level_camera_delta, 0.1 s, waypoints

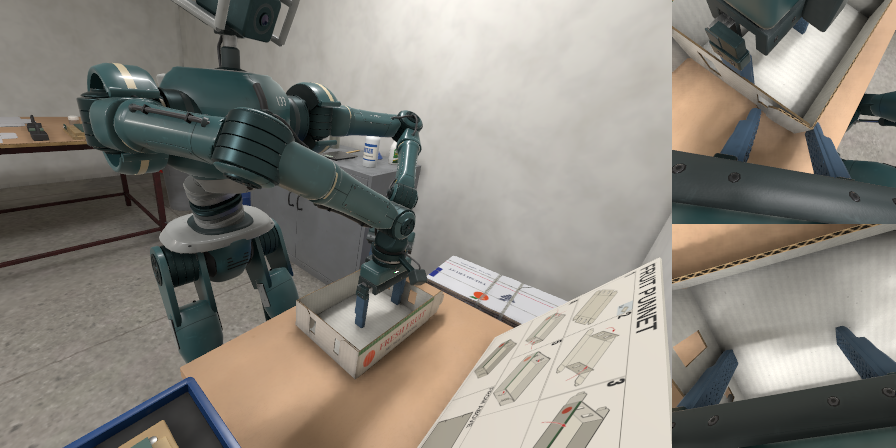R 133 431 537, 1 100 -1, -73 0 -68, 110. L 146 411 638, -24 78 -57, -93 -1 37, 51. Base. Camera 1274, 4 41 91, 100 -9 0

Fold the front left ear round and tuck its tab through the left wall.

R500514504501500501501 L498501492500501500499 B501500500
